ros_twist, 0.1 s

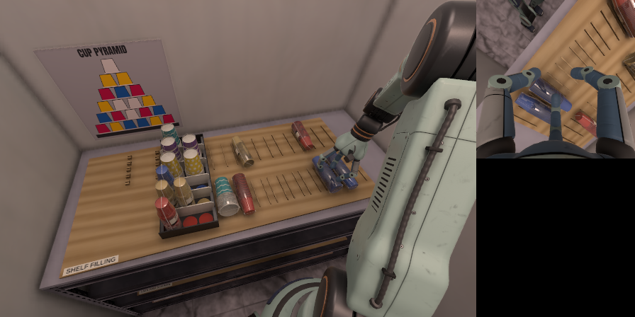R 308 -300 164, 0 30 -95, 100 5 2, 54, tips 0 -35 146, 31 18 146, -30 18 146. Base. Camera 40 177 737, 59 -28 -75, -43 -90 0

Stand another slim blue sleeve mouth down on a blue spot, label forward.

twist: {linear: {x: -0.087, y: -0.261, z: -0.037}, angular: {x: 0.16, y: 0.00, z: -0.57}}
gripper: {position: 0.055}
thumb: {thumb_x: 0.000, thumb_y: 0.000, thumb_z: 0.000}
index: {index_x: 0.000, index_y: 0.000, index_z: 0.000}
middle: {middle_x: 0.000, middle_y: 0.000, middle_z: 0.000}
cmd_vel: {linear: {x: 0.000, y: 0.000}, angular: {z: 0.00}}
